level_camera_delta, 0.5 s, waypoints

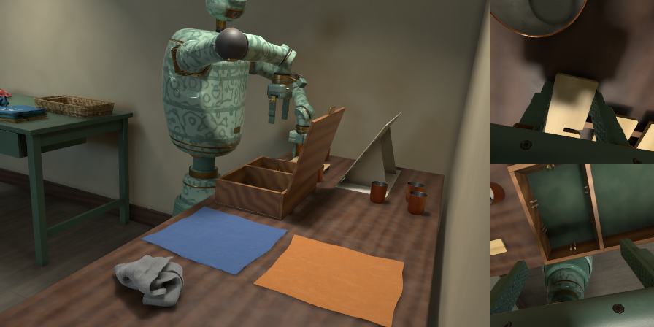R 134 252 1483, 0 100 0, -45 0 -89, 110. L 285 496 1868, 0 100 0, 90 0 -43, 44. Base. Camera 516, 2 28 96, 100 -7 0

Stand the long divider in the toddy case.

R503500503500500500495 L500469500499501499493
